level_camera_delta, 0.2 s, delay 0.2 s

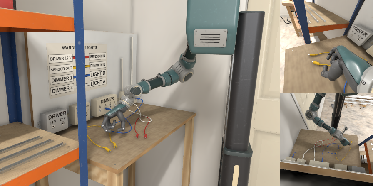R -105 398 978, 11 88 -46, -97 0 -23, 11, tips 17 28 107, 17 66 108, 6 44 74, -10 40 66, -21 39 59. Base. Camera 442, 0 21 98, 100 -2 0

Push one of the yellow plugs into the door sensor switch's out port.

R504522473500504500499t500500500i500500500m501500500r500500500l500500500 B500500500
